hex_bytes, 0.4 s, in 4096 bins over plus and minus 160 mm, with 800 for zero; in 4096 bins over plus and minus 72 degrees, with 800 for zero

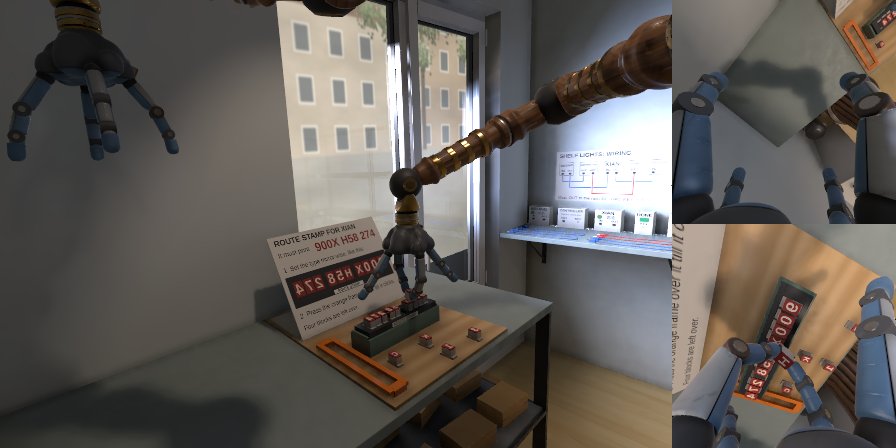R 171 355 887, 0 100 -1, 29 -1 -96, 23, tips 0 -22 179, 136 0 166, 0 21 179, -136 0 166. L -393 -51 607, 0 100 0, 78 0 62, 195, tips 0 110 179, 110 0 179, 0 -110 179, -110 0 179. Base. Camera 483, -1 18 98, 100 8 0

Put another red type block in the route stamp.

6CF7948C77FD8065FFE6C8008008008008008008008008008008008008037FB802800800800000800800800800800800800800800800800800800800800
